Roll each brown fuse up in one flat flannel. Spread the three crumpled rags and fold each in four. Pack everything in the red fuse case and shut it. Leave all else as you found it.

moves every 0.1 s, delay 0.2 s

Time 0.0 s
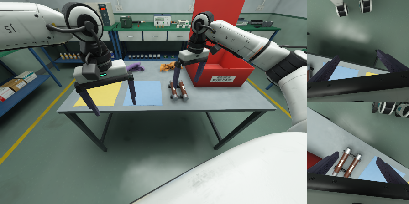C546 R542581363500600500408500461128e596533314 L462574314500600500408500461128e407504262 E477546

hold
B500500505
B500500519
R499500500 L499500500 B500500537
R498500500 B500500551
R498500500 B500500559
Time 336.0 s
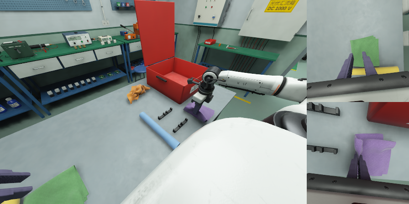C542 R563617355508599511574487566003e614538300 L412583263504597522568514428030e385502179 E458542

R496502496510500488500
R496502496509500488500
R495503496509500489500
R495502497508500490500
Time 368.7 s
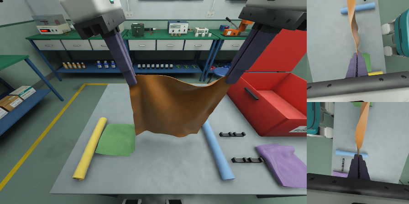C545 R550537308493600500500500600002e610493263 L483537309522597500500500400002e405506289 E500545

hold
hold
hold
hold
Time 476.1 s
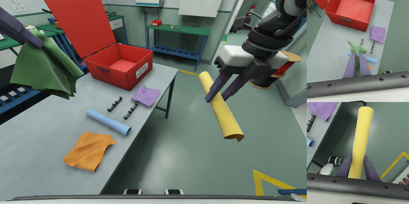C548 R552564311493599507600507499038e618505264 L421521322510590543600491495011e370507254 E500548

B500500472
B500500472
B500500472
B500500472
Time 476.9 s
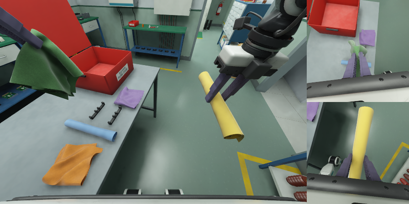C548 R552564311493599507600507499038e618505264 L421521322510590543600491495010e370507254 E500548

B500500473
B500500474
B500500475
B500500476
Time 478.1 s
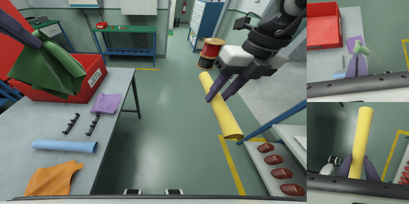C548 R552564311493599507600507499038e618505264 L421521322510589544600491495004e369507254 E500548

L500499500 B500500488
B500500490
B500500492
B500500493
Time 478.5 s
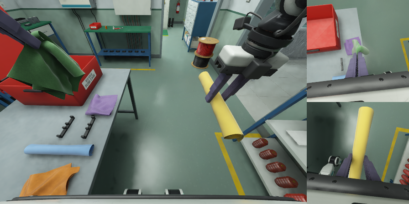C548 R552564311493599507600507499038e618505264 L421521322510589544600491495003e369507254 E500548

B500500495
B500500497
hold
hold
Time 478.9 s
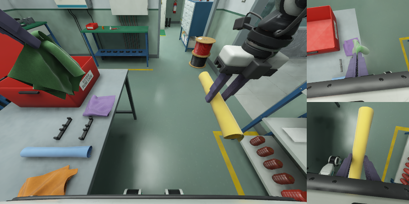C548 R552564311493599507600507499038e618505264 L421521322510589544600491495003e369507254 E500548

hold
hold
hold
hold
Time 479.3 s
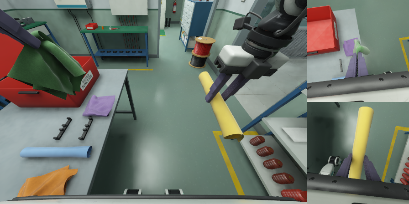C548 R552564311493599507600507499038e618505264 L421521322510589544600491495003e369507254 E500548

hold
hold
hold
hold
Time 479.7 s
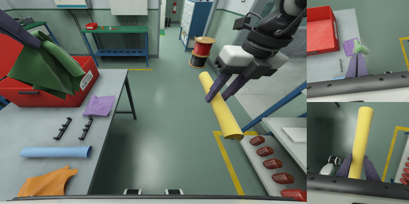C548 R552564311493599507600507499038e618505264 L421521322510589544600491495003e369507254 E500548

hold
hold
hold
hold
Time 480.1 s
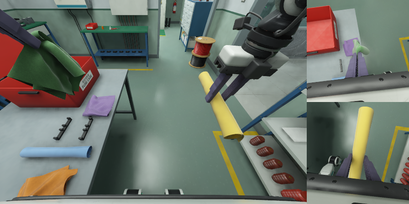C548 R552564311493599507600507499038e618505264 L421521322510589544600491495003e369507254 E500548

hold
hold
B503500500
B509500500
B516500500
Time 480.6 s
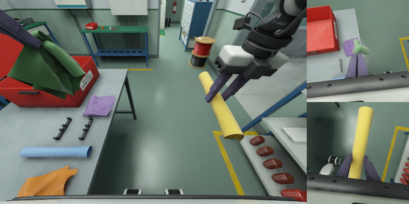C548 R552564311493599507600507499038e618505264 L421521322510589544600491495003e369508254 E500548

B523500500
B531500500
B537500500
B543500500
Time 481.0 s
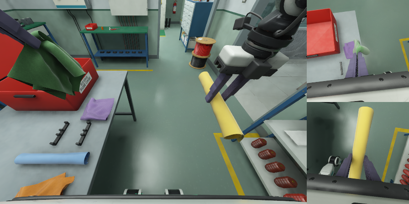C548 R552564311493599508600507499038e618505264 L421521322510589544600491495003e369508254 E500548

B549500500
B554500500
B558500500
B562500500
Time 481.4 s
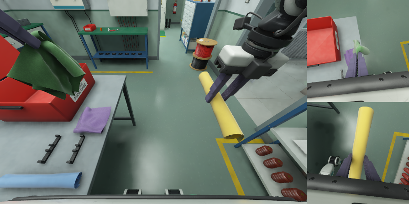C548 R552564311493599508600507499038e618505264 L421521322510589544600491495003e369508254 E500548

B565500501
B567500501
B569500500
B571500500
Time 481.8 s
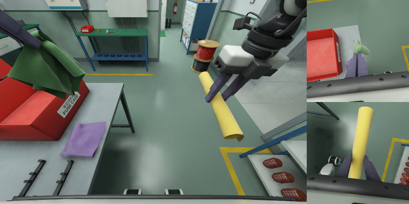C548 R552564311493599507600507499038e618505264 L421521322510589544600491495003e369507254 E500548

B571500500
B570500500
B568500500
B566500500
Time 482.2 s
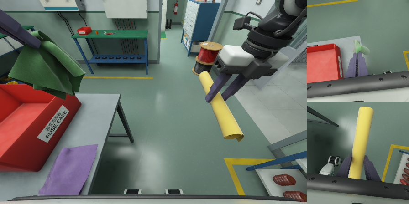C548 R552564311493600507600507499038e618505264 L421521322510589544600491495003e369507254 E500548

B564500500
B560500500
B556500501
B551500501
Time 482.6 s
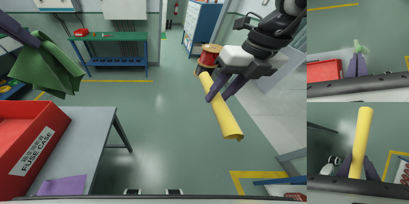C548 R552564311493600507600507499038e618505263 L421521322510589544600491495003e369507254 E500548

B546500500
B540500500
B534500500
B527500500
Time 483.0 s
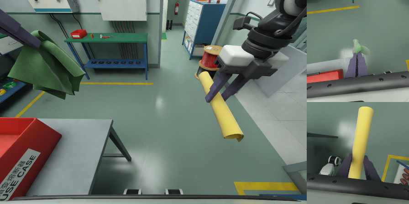C548 R552564311493600507600507499038e618505263 L421521322510589544600491495003e369507254 E500548

B520500500
B513500500
B506500500
B501500501
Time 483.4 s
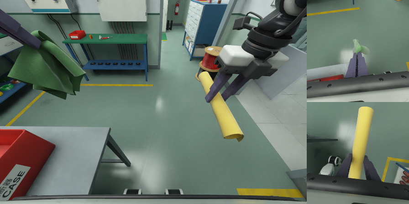C548 R552564311493600507600507499038e618505264 L421521322510589544600491495003e369507254 E500548

B500500503
B500500506
B500500508
B500500511
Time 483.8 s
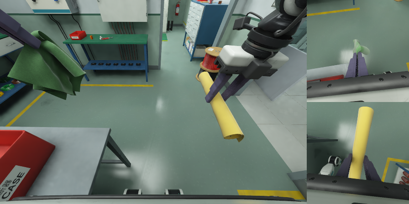C548 R552564311493599507600507499038e618505264 L421521322510589544600491495003e369507254 E500548

B500500513
B501500514
B501500515
B500500516
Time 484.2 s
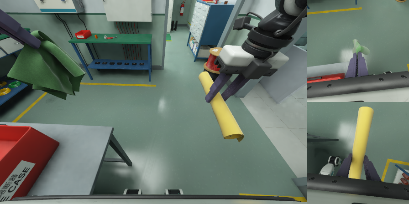C548 R552564311493599507600507499038e618505264 L421521322510589544600491495003e369507254 E500548

B500500516
B500500516
B500500516
B500500515
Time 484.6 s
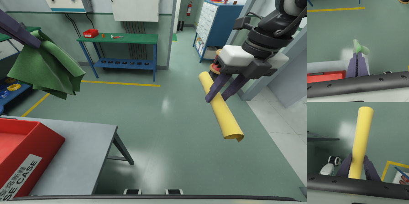C548 R552564311493599507600507499038e618505264 L421521322510589544599491495003e369507254 E500548

B500500513
B500500511
B500500510
B500500507
